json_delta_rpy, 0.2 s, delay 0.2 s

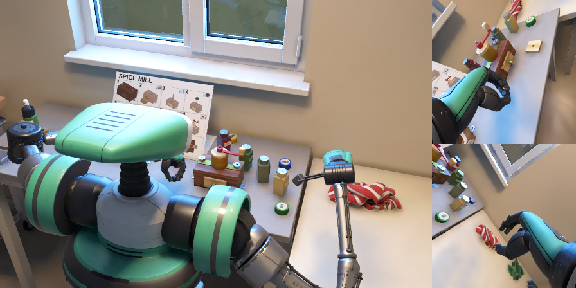R 430 -420 252, 41 -20 -89, 89 29 35, 33, tips 15 23 124, 24 71 125, 6 71 125, -10 40 66, -21 39 60. L 474 108 91, -1 1 -100, -70 71 1, 11, tips 15 -34 124, 24 -59 125, 6 -61 125, -10 -41 58, -21 -40 52. Base. Camera -641 -399 1064, 79 25 -57, 30 -95 0

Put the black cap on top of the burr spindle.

{"left": {"position": {"x": 30.8, "y": -30.6, "z": 28.7}, "rotation": {"roll": 0.0, "pitch": 0.1, "yaw": 0.5}, "grip": 0.00, "ring": {"ring_x": -0.4, "ring_y": -1.2, "ring_z": -1.1}}}
